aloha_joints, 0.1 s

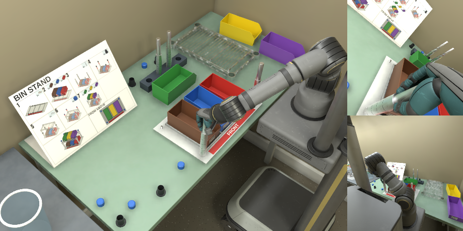R joints -108 33 -41 94 -19 59 97, 270 407 153, 0 1 -100, 96 -26 0, 12, tips 8 20 104, 17 44 104, 3 47 105. Torso joints 580. Base. Camera -198 1104 1146, 44 -51 -74, -75 -66 1
[-1.882, 0.574, -0.720, 1.636, -0.326, 1.033, 1.691, 0.15, 0.008, 0.020, 0.104, 0.017, 0.044, 0.104, 0.003, 0.047, 0.105, 0.580, 0.000, 0.000, 0.000]

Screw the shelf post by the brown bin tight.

[-1.802, 0.740, -0.712, 1.419, -0.162, 1.324, 1.921, 0.00, 0.015, 0.045, 0.096, 0.017, 0.030, 0.098, 0.004, 0.038, 0.102, 0.579, 0.000, 0.000, 0.000]
